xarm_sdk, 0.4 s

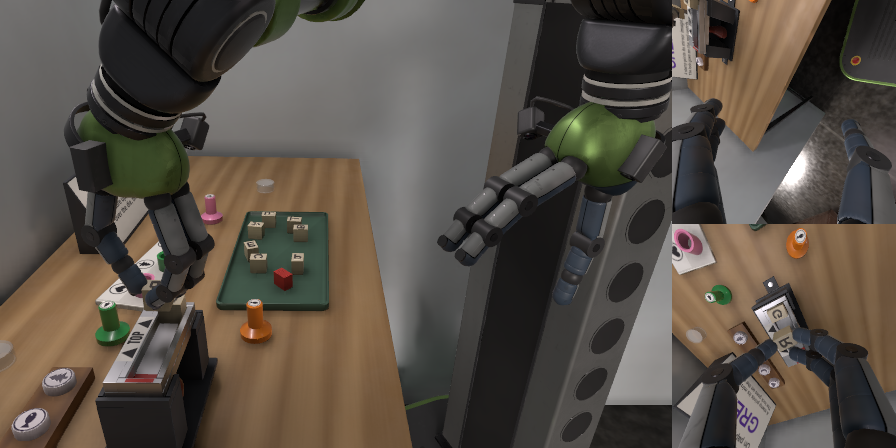R 477 99 134, 0 0 -100, -73 69 0, 14, tips 0 -16 145, 12 17 147, -12 12 145. L 189 223 156, 51 0 -86, -86 0 -51, 126, tips 0 75 145, 12 -74 147, -12 -74 147. Base. Camera 476 485 370, -36 -82 -44, -92 39 2
right.set_servo_cartesian([476.6, 99.0, 134.4, -179.9, 0.1, -133.3])
right.set_gripper_position(92)
right.move_thumb(0.0, -15.9, 144.8)
right.move_index(11.5, 17.5, 146.6)
right.move_middle(-11.5, 12.2, 145.0)
left.set_servo_cartesian([189.0, 222.5, 156.4, -149.2, 0.0, -90.1])
left.set_gripper_position(850)
left.move_thumb(0.0, 75.2, 145.4)
left.move_index(11.5, -74.1, 146.5)
left.move_middle(-11.5, -74.1, 146.5)
base.move(0.0, 0.0, 0.0)

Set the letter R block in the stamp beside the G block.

right.set_servo_cartesian([475.6, 98.1, 132.3, -179.9, 0.1, -132.7])
right.set_gripper_position(0)
right.move_thumb(0.0, -11.7, 143.1)
right.move_index(11.5, 9.5, 144.6)
right.move_middle(-11.5, 12.5, 145.1)
